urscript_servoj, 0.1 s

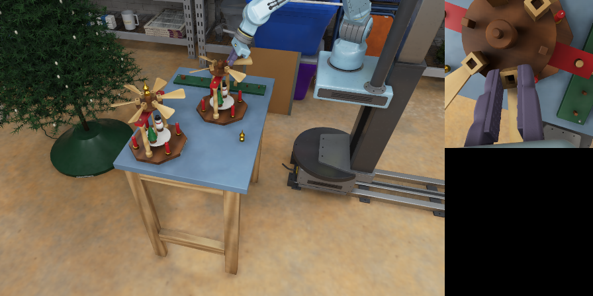R joints -71 37 -45 100 -128 -32 -15, 528 380 987, 44 22 -87, 46 -89 0, 14. Torso joints 489. Base. Camera 261 1422 1580, 20 -68 -71, -96 -27 -2
servoj([-1.2425, 0.6489, -0.7769, 1.7371, -2.2346, -0.5654, -0.2535])
rq_move(204)
set_torso([0.489])
set_base([0.000, 0.000, 0.0000])

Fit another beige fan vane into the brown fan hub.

servoj([-1.2379, 0.6521, -0.7658, 1.7472, -2.2279, -0.5478, -0.2687])
rq_move(254)
